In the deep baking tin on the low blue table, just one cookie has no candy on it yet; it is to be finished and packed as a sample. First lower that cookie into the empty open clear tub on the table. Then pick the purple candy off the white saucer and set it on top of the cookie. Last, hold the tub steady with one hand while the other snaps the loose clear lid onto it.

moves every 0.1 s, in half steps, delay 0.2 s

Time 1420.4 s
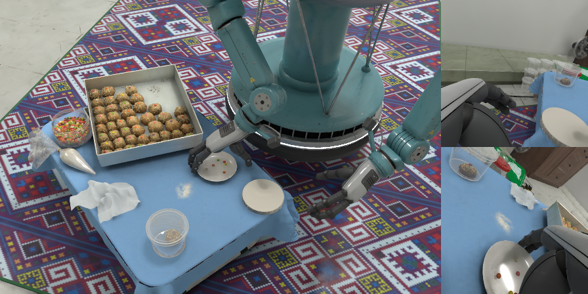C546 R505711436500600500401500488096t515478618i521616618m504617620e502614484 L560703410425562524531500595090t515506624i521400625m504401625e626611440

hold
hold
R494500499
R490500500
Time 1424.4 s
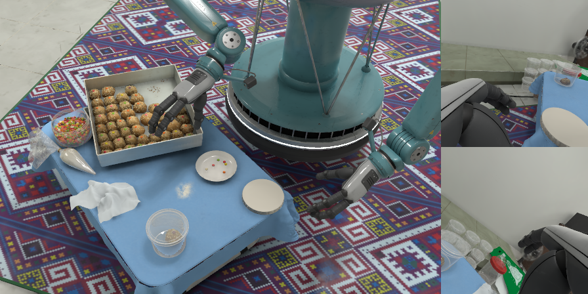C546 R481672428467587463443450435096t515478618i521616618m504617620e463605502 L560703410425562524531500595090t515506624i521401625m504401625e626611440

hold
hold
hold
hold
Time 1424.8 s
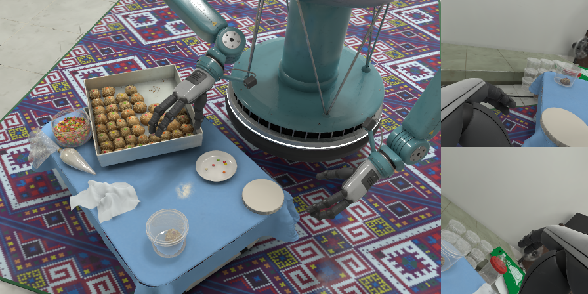C546 R481672428467587463443450435096t515478618i521616618m504617620e463605502 L560703410425562524531500595090t515506624i521401625m504401625e626611440

hold
hold
hold
hold
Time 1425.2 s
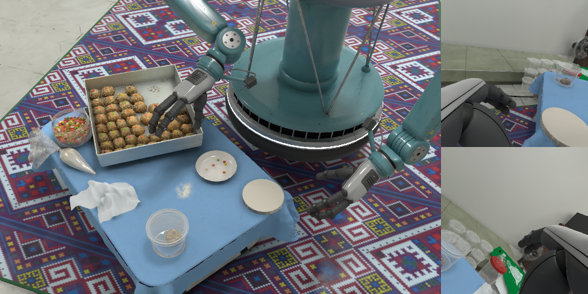C546 R481672428467587463443450435096t515478618i521616618m504617620e463605502 L560703410425562524531500595090t515506624i521401625m504401625e626611440

done
